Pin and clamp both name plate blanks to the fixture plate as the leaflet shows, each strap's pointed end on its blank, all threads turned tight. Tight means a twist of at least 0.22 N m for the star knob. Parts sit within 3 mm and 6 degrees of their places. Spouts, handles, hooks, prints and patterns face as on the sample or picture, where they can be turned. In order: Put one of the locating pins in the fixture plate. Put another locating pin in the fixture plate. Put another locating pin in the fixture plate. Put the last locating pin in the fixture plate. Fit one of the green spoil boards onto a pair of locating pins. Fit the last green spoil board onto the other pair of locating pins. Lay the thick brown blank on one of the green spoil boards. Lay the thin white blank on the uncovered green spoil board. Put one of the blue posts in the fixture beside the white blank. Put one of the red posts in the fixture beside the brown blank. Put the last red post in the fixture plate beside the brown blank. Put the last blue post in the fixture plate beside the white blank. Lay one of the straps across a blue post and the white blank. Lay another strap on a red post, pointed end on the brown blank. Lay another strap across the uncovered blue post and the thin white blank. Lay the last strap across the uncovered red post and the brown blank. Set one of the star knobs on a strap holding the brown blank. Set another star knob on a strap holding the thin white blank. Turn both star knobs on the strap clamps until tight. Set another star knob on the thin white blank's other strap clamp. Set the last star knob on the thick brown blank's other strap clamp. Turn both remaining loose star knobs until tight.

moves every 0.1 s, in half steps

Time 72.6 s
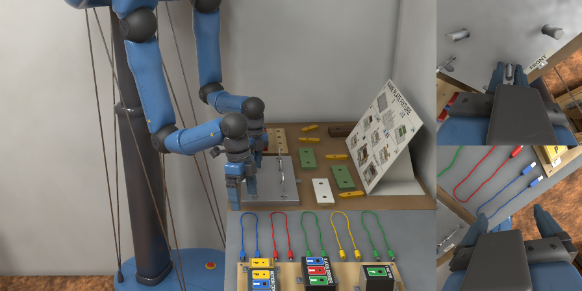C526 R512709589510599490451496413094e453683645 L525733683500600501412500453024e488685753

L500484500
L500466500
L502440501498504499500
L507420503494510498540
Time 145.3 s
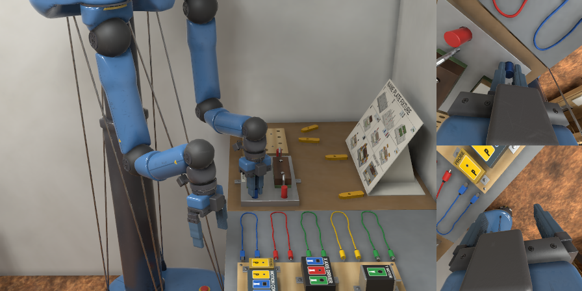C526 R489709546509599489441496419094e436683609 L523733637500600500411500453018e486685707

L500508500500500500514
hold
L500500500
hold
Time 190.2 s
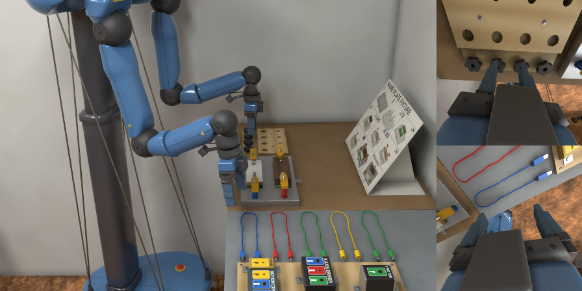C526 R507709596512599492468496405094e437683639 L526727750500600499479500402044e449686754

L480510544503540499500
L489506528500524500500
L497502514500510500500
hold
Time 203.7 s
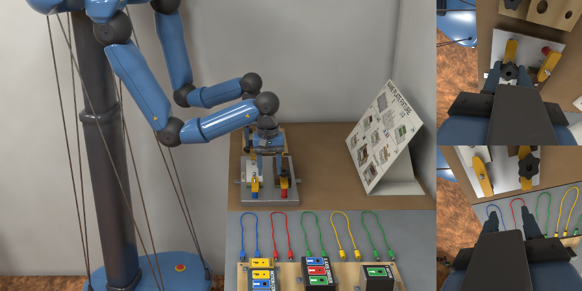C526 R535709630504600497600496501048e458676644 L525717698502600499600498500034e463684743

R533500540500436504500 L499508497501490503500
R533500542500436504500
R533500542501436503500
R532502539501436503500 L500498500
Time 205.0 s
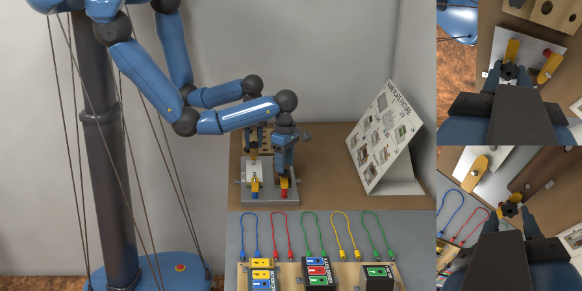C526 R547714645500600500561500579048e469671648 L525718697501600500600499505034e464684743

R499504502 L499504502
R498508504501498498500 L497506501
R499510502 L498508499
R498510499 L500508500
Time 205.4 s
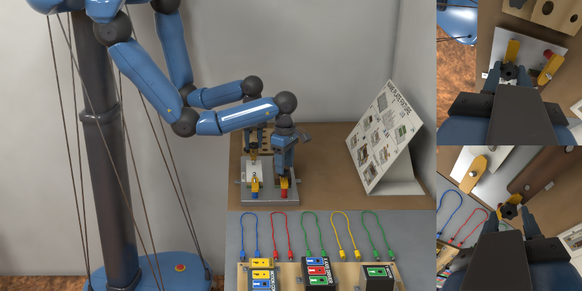C526 R547715645501600500560500580048e468671648 L525719697501600500600499505034e463684743

R498510499 L500508500
R500510500 L499506502
R500510500 L500506500
R499508502 L500508500
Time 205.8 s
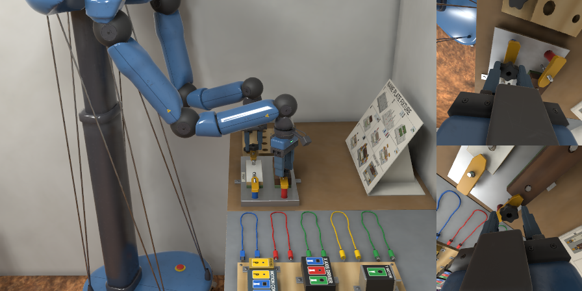C526 R547718645501600500560500580048e468671648 L525721697501600500600499505034e463684744

R499508502 L500508500
R500510500 L500506500
R500510500 L500506500
R500508500 L500506500
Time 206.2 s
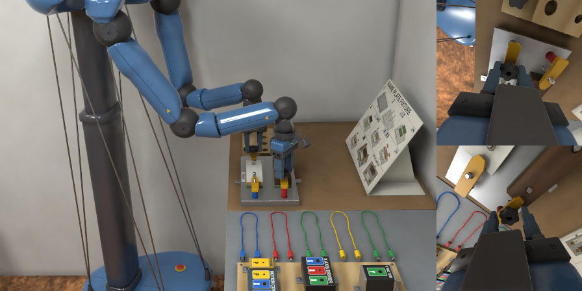C526 R547720645500600500560500580048e468671648 L525723697501600500600499505035e463684744

R500506500
hold
hold
R501498498500500500476
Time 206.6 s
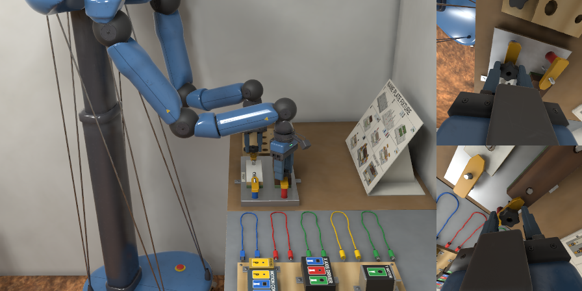C526 R547720645501600500560500580048e468672648 L525723697501600500600499505034e463684744

hold
R502500501
hold
hold
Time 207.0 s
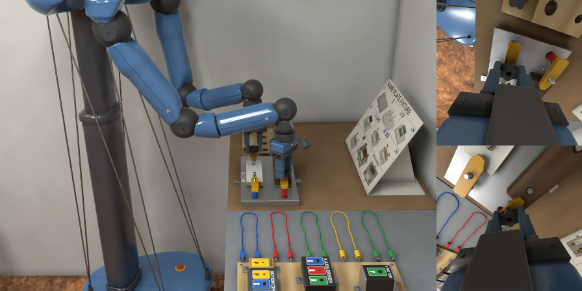C526 R547720645501600500560500580035e468671648 L525723697501600500600499505034e463684744

R500500500
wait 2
R500500500502544501500 L500506500500542500500
R500500500502590501500 L500506500500584500500
R500500500500606500500 L500506500500600500500
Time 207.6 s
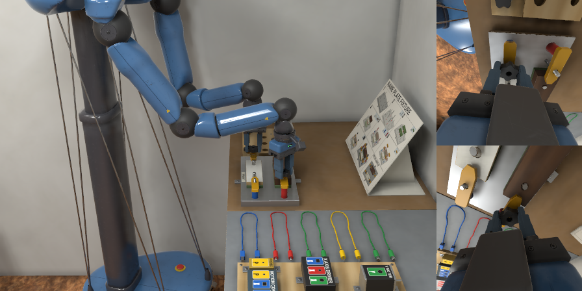C526 R547720645501600500583499556035e468672648 L525723697501600500597499475034e463684744

R500500500500604500500 L500504500502600501500
R500500500502606501500 L500504500502602501500
R500500500500606500500 L500504500501602498500
R500500500500604500500 L498504499501600498500
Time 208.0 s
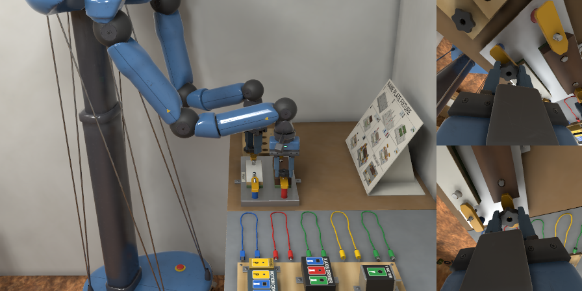C526 R547720645500600500598499480035e468672648 L525723697501600499553499415035e463684744

R500500500500606500500 L497504501503602499500
R500500500500606500500 L497504501501602498500
R500500500500606500500 L497504501501602498500
R500500500500606500500 L497504501501602498500
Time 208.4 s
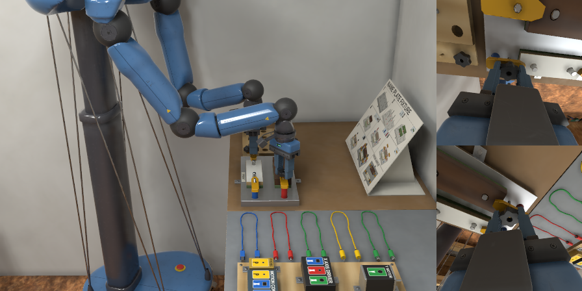C526 R547721645500600499554500416035e468671649 L525723697501600499480499402035e463684744

R500500500500606500500 L497504501501602498500
R500500500500606500500 L498504504501602498500
R500500500500606500500 L498504504501602498500
R500500500500604500500 L498504504503600499500
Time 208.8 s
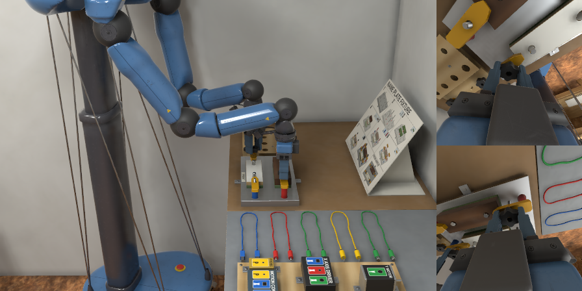C526 R547721645500600500477500403035e468671648 L525723697500600499418500443034e463684744

R500500500500604500500 L498504504501600498500
R500500500500606500500 L498504504501602498500
R500500500500606500500 L500504504502602496500
R500500500500606500500 L500504504502602496500
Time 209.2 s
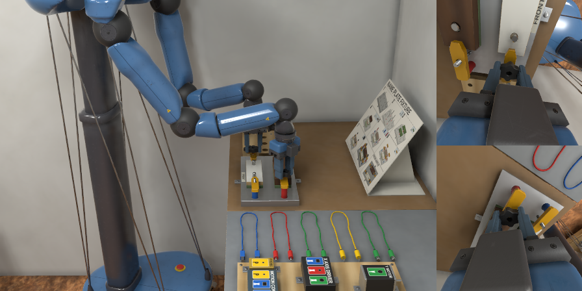C526 R547721645500600500414500449035e468671648 L525723697500600499401500515034e463684744

R500500500500606500500 L500504504502602496500
R499498502500606500500 L500504504502600496500
R499498502500606500500 L503504503502600496500
R499498502500604500500 L503504503502602496500
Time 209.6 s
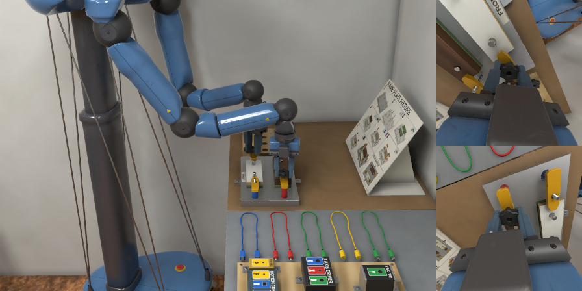C526 R547721645500600500403500526035e468671648 L525723697499600499438500578034e463684743

R499498502500606500500 L503504503499602497500
R499498502499606502500 L503504503499600497500
R499498502499602502500 L504504502499598497500
R500498500500584500500 L504504502499580497500
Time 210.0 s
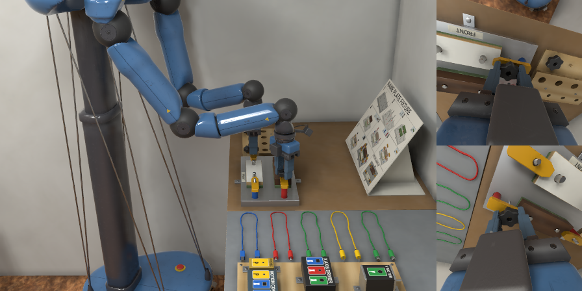C526 R547721645500600500450500587035e468671648 L525723697499600500508500600034e463684743

R500498500500558500510 L504504502499556497510
hold
R502498501500494500500 L504504502499494497500
R500498500500448500500 L504504502499448497500
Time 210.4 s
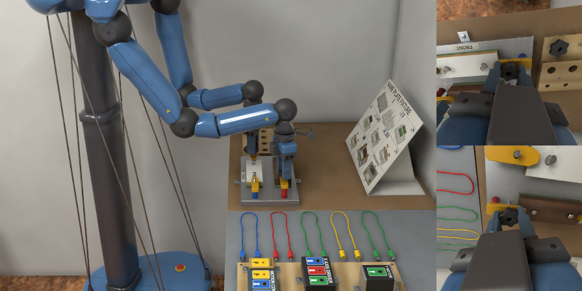C526 R547721645500600500471500596039e468671648 L525723697499600500529500596034e463684743

R500498500500408500500 L504504502499410497500
R500500500499392502500 L500500500498394499500
R500500500500390500500 L499498497498390499500
R499500502500390500500 L498498499500390500500
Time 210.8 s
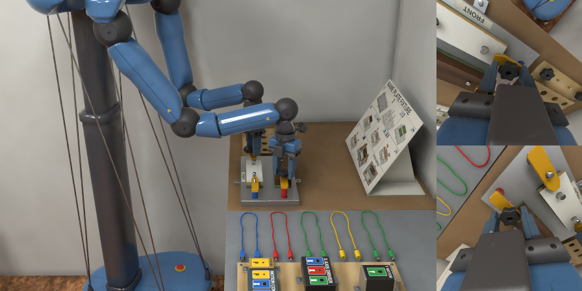C526 R547720645500600500413500550045e468671648 L525723697500600499456501590044e463684744

R497500501500390500500 L500500500500390500500
R500500500500390500500 L500500500500390500500
R500500500500390500500 L500500500500390500500
R500500500500390500500 L500498500500390500500
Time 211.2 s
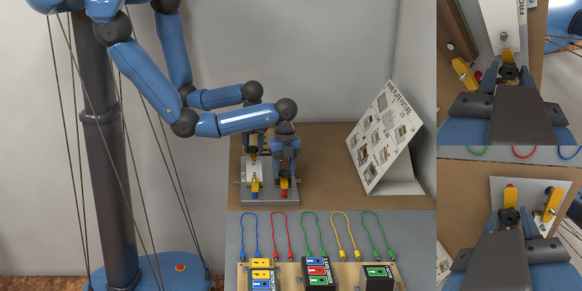C526 R547721645500600500405500470045e468671648 L525724697501600500404501528044e463684744

R500500500500390500500 L500498500497390501500
R500498500500390500500 L500500500497390501500
R500498500500390500500 L500500500500388500500
R500500500500388500500 L500500500500388500500
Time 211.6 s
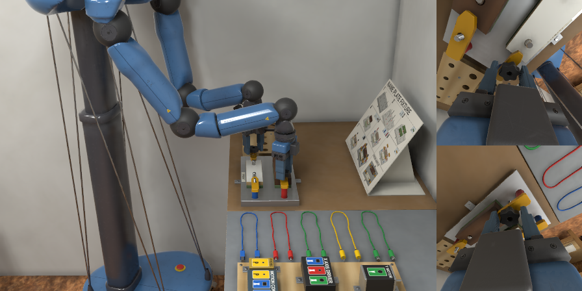C526 R547720645500600500459500409045e468671648 L525723697501600500415500447044e463684744

R500500500500390500500 L500500500500390500500
R500500500500390500500 L500500500499390502500
R500500500500390500500 L498498499499390502500
R500500500500390500500 L498500499500390500500
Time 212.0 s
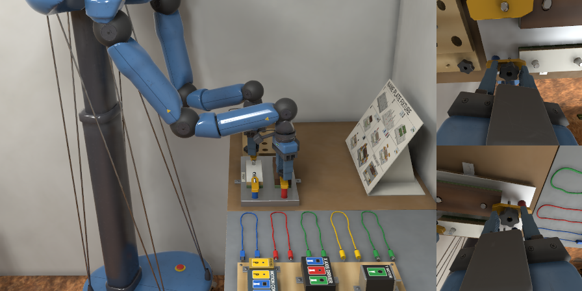C526 R547721645500600500540500408045e468671648 L525723697500600500482500402044e463684744

R498498499500390500500 L500500500500390500500
R498498499500390500500 L499500502498390499500
R499500502500390500500 L500498500498390499500
R499500502500390500500 L500500500500390500500
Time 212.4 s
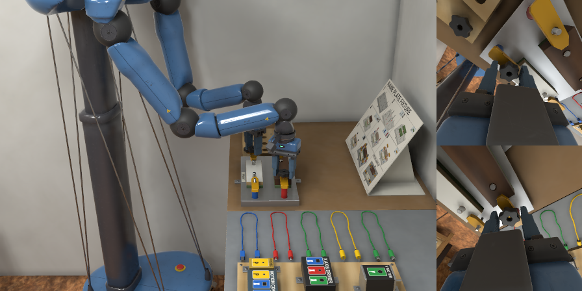C526 R547721645500600500595500468045e468671648 L525723697501600500561499421044e462684744

R500498500500390500500 L500500500500390500500
R500500500500390500500 L500500500500390500500
R500500500500394500500 L500498500498394499500
R500500500501416498500 L500498500498416499500
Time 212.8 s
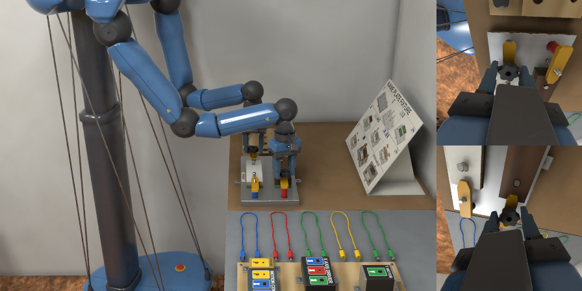C526 R547721645500600500588500548045e468671648 L525723697501600500600499490044e463684744

R500498500501442498480 L498500499499442502480
R498500499500466500500 L498500499499468502500
R500500500500484500500 L500500500500486500500
hold
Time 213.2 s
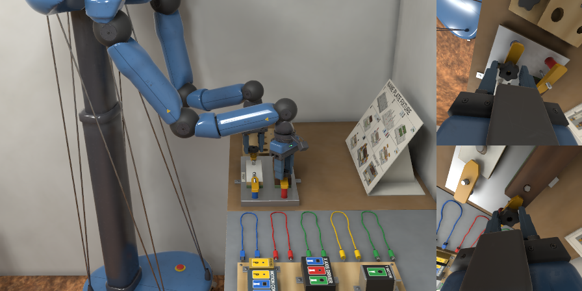C526 R547721645500600501570499571036e468671648 L525723697500600500598500520042e463684744

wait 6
R499498502
hold
hold
R501498503500544500500 L502500501500542500500
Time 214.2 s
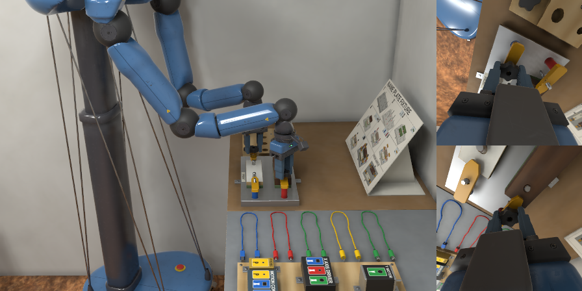C526 R547721645500600501570499572035e468671648 L525723697500600500598500520035e463684744

R501498503500588500500 L502500501500586500500
R501498503500602500500 L502500501501602498500
R501498503500602500500 L502500501501604498500
R499498502500602500500 L502500501500604500500
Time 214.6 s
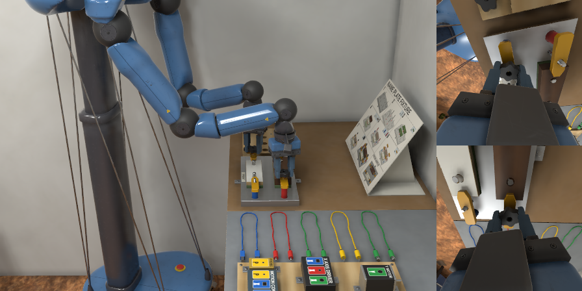C526 R547721645500600500600499509035e468672648 L525724697500600500587500452035e463684744

R499498502500604500500 L502500501501604498500
R499498502500604500500 L503500499501604498500
R501498503500602500500 L503500499501604498500
R501498503500604500500 L502500501501604498500
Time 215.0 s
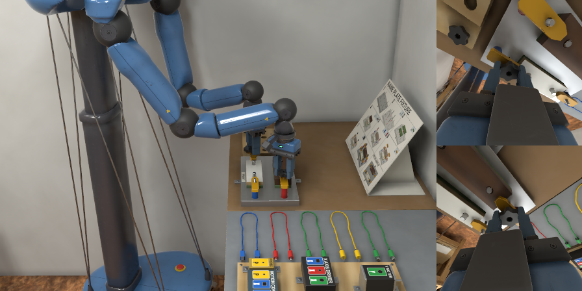C526 R547721645501600500577499436035e468672648 L525724697500600500528500404035e463684744

R501498503500604500500 L503500499501604498500
R499498502500602500500 L503500499501604498500
R499498502500602500500 L503500499501602498500
R499496502500604500500 L503500499501602498500
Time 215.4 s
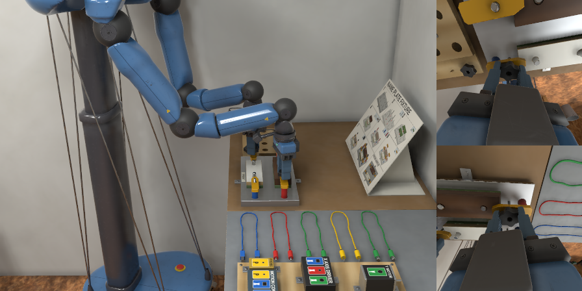C526 R547721645500600499510499400035e468672649 L525724697500600500452500412035e463684744

R501496503500604500500 L503498499501604498500
R501496503500602500500 L503498499499604497500
R499496502500602500500 L503498499499604497500
R499496502502604501500 L503498499501604498500
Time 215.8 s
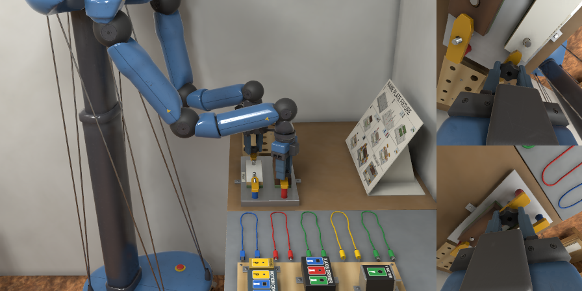C526 R547721645500600499437499422035e468671649 L525724697500600500404500471035e463684744

R499496502500604500500 L503498499499604497500
R499496502500604500500 L503498499499604497500
R499496502502602501500 L503498499499604497500
R499496502500602500500 L503498499499602497500
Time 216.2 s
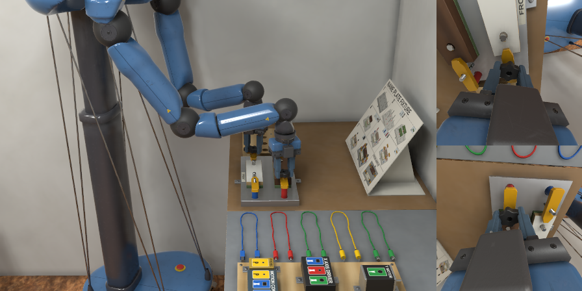C526 R547721645500600500401500489035e468671648 L525724697500600500412500548035e463684744

R501496503500604500500 L503498499499602497500
R501496503500604500500 L503498499499604497500
R499496502500602500500 L503498499499604497500
R499496502500602500500 L501498498499604497500
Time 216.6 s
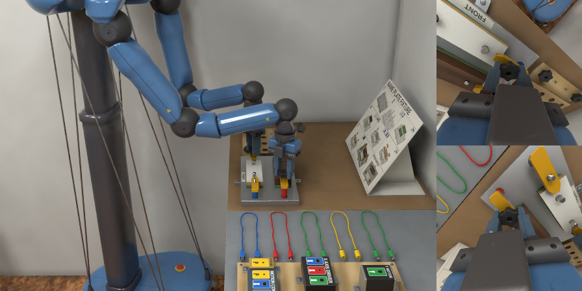C526 R547721645499600500422500562035e468671648 L525724697500600500471500596035e463684744

R499496502500600500500 L501498498498600499500
R501496503500582500500 L501498498498582499500
R501496503500558500510 L503498499499558497510
L502498501498526499500
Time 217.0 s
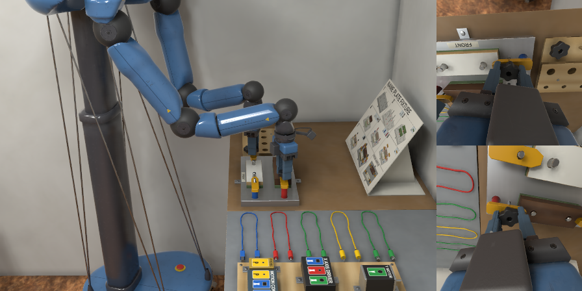C526 R547721645500600500472500596035e468671648 L525724697500600500531500595035e463684743

R501496503500494500500 L502498501498494499500
R499496502500450500500 L501498498498450499500
R497500501500414500500 L503498499498414499500
R500500500500400500500 L500500500500400500500
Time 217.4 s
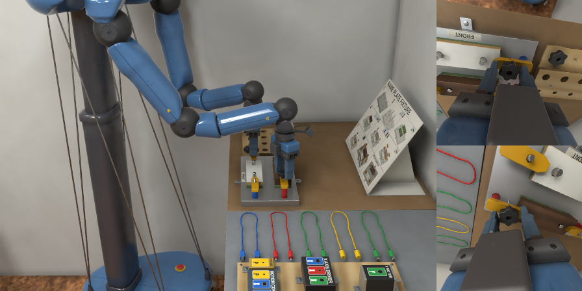C526 R547720646500600500443500582045e468671648 L525724697500600500499500600045e463684744

R501500498500398500500 L500500500500396500500
R498500499500398500500 L498498499500396500500
R498500499500398500500 L497498501500398500500
R500500500500398500500 L499500502500398500500
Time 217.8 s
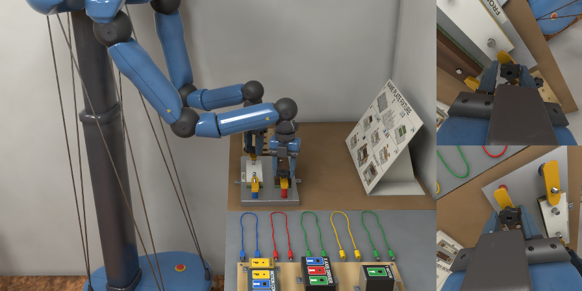C526 R547721646500600500402500519045e468671649 L525723697500600500429500571045e463684744

R500498500500398500500 L500500500498398499500
R500498500500398500500 L500500500498398499500
R500500500500398500500 L500500500499396502500
R500500500500398500500 L500500500499396502500
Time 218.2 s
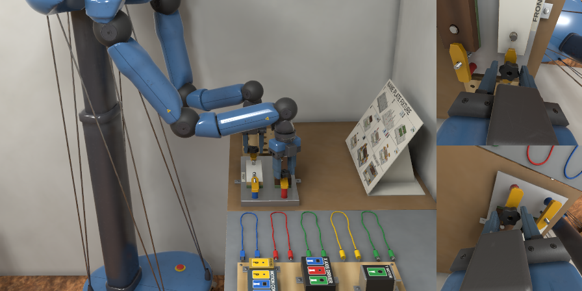C526 R547720646500600500416500445045e468671649 L525724697501600499400501501045e463684744

R500500500500398500500 L500498500500398500500
R500500500500398500500 L500498500500398500500
R498498499500398500500 L500500500500398500500
R498498499500398500500 L500500500500398500500
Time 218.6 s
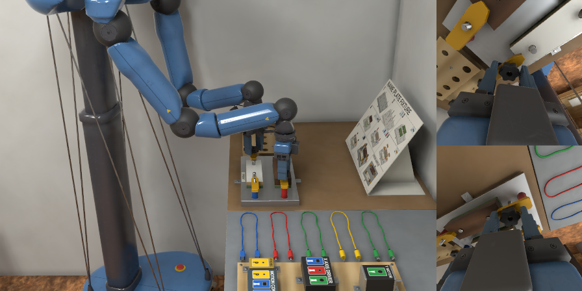C526 R547720645500600500479500402045e468671648 L525724697501600500428500430045e463684744

R500500500500398500500 L498498499498398499500
R500500500500398500500 L498498499498396499500
R500498500500398500500 L500500500499396502500
R499498502500398500500 L500500500499398502500
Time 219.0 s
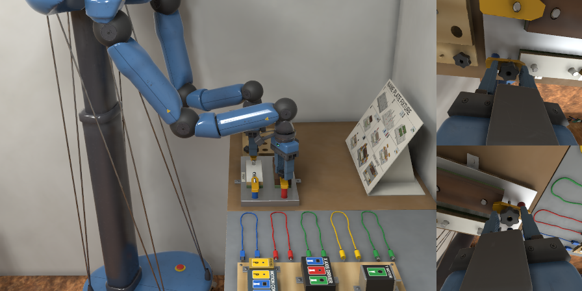C526 R547720645500600500553500415045e468671648 L525724697501600500498500400045e463684744

R500500500500398500500 L500500500500398500500
R500500500498398499500 L499500502500398500500
R500498500498398499500 L500500500498398499500
R499498502500398500500 L500498500498398499500
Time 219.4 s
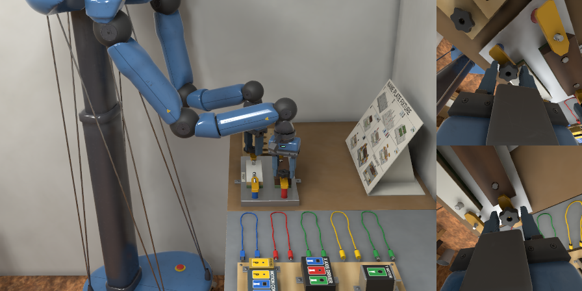C526 R547720646500600500597500477045e468672649 L525724697501600500569499427045e463684744

R500498500500398500500 L500498500500398500500
R500500500500400500500 L500500500499398502500
R500500500500402500500 L498500499499400502500
R500500500500420500500 L500500500500420500500
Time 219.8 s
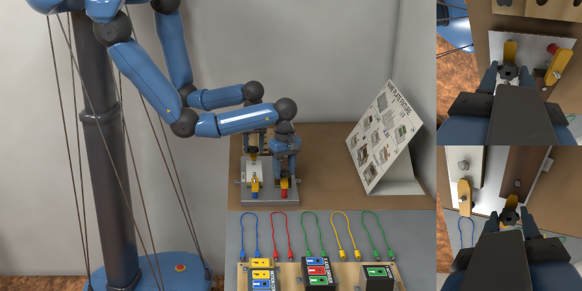C526 R547720646500600500586500550045e468671648 L525724697500600500600500496045e463684743

R500500500500444500480 L500498500500444500480
R500500500500468500500 L499498502500468500500
R500498500500486500500 L499500502500486500500
hold
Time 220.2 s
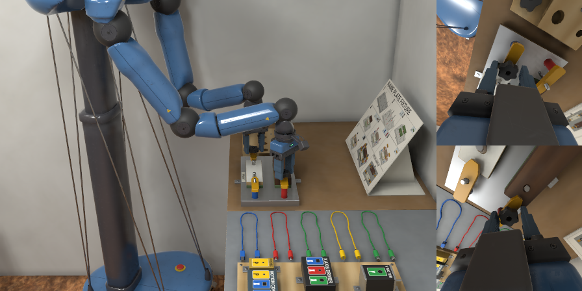C526 R547720646500600500569500572041e468671648 L525724697500600500597500524045e463684743

L498500499500498500500
R499500502
hold
hold
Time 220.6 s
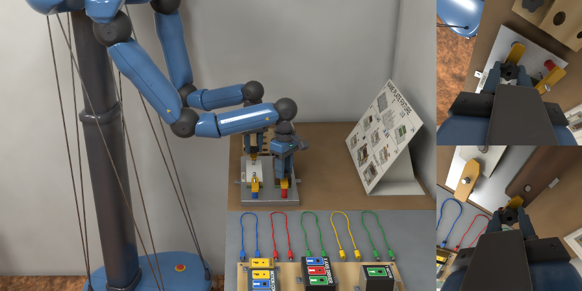C526 R547720645500600500569500573035e468671648 L525724697500600500597500525035e463684743

hold
R499500502500542500500 L502498501499544497500
R501500503500586500500 L502498501501588498500
R501500503501602498500 L502498501501604498500
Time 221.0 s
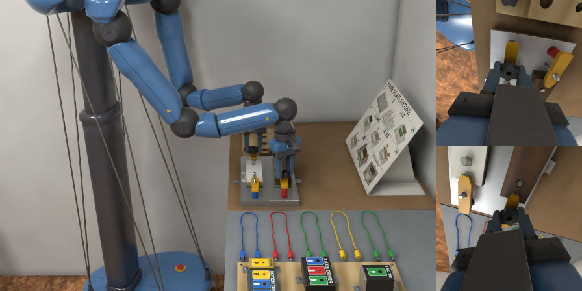C526 R547720645500600500592500539035e468671648 L525724697500600500599500483035e463684744

R501500503501604498500 L502498501499604497500
R501500503500604500500 L502498501501604498500
R501500503500604500500 L503498499501604498500
R501500503501604498500 L503498499499604497500
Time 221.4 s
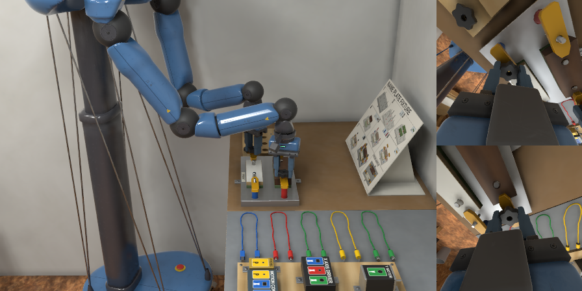C526 R547720645500600500593500462035e468671648 L525724697500600500557500418035e463684744

R501500503500604500500 L503498499499606497500
R501500503500602500500 L503498499501604498500
R501500503500604500500 L503498499499604497500
R501500503500604500500 L503498499498604499500
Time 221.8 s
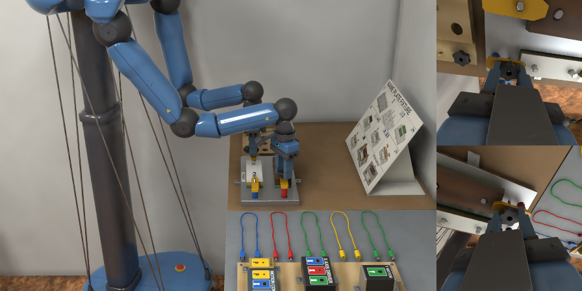C526 R547721645500600500539500408035e468671648 L525724697500600500482500402035e463684744

R501498503500604500500 L503498499501604498500
R501498503500604500500 L503498499499604497500
R501498503500604500500 L503498499498606499500
R501498503500602500500 L503498499501606498500
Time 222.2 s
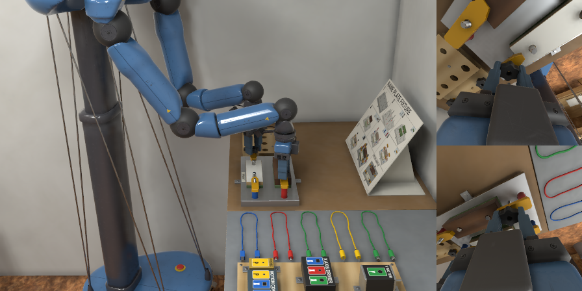C526 R547721645500600500463500407035e468671648 L525724697500600500417500444035e463684744

R501498503500602500500 L503498499499604497500
R501498503500604500500 L503498499498604499500
R501498503500604500500 L503498499501604498500
R501498503500604500500 L503498499501604498500
